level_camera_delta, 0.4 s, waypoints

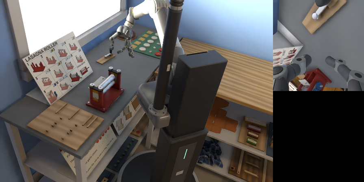R -75 889 1602, -42 80 -44, 87 49 8, 31, tips 0 -28 176, 30 125 157, 0 26 178, -30 125 157. Base. Camera 1870, 5 62 79, 100 -8 0

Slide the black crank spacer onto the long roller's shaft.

R477512614558478500499t500500500i500500500m500500500r500500501 B500500500
